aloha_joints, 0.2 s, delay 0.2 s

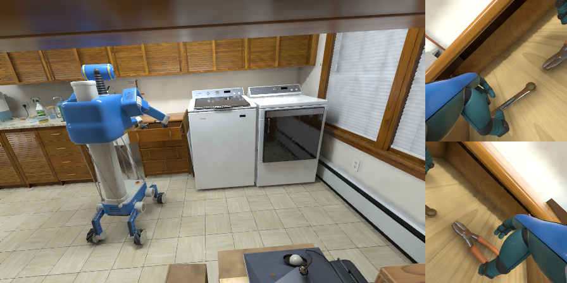R joints 45 33 -43 66 34 -52 32, 714 -190 678, 0 -1 -100, 100 9 0, 72, tips 15 3 124, 21 90 126, 4 91 125. L joints 43 10 -40 61 7 -66 57, 680 42 650, -2 -2 -100, -98 -19 2, 20, tips 16 -22 106, 17 -72 108, 6 -43 74. Torso joints 516. Base. Camera -1270 -970 1281, 93 10 -35, 9 -99 -6
[0.758, 0.180, -0.692, 1.072, 0.114, -1.154, 0.997, 0.21, 0.016, -0.022, 0.106, 0.017, -0.072, 0.108, 0.006, -0.043, 0.074, 0.777, 0.569, -0.758, 1.147, 0.597, -0.913, 0.551, 0.75, 0.015, 0.003, 0.124, 0.021, 0.090, 0.126, 0.004, 0.091, 0.125, 0.516, 0.000, 0.000, 0.000]

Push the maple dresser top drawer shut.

[0.747, 0.241, -0.671, 1.326, 0.147, -1.365, 0.988, 0.21, 0.016, -0.023, 0.106, 0.017, -0.072, 0.107, 0.006, -0.044, 0.073, 0.765, 0.709, -0.730, 1.459, 0.626, -1.108, 0.647, 0.75, 0.015, 0.003, 0.124, 0.021, 0.091, 0.126, 0.004, 0.091, 0.125, 0.516, 0.000, 0.000, 0.000]
